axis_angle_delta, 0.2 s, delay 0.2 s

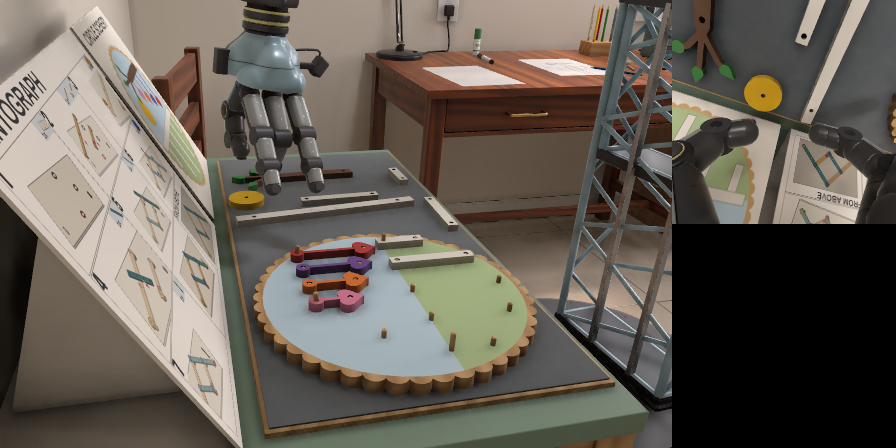R 736 62 841, 13 1 -99, -24 97 -2, 48, tips 0 -37 158, 30 125 157, 0 35 161, -30 124 157. Camera 882 869 1123, -29 -86 -42, -95 31 2

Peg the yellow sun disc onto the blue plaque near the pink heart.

position: 0.3 -2.9 -2.7; rotation: -0.03 0.98 0.18 8.1; thumb: 0.0 0.0 0.0; index: 0.0 0.0 0.0; middle: 0.0 0.0 0.1; ring: 0.0 0.0 0.0
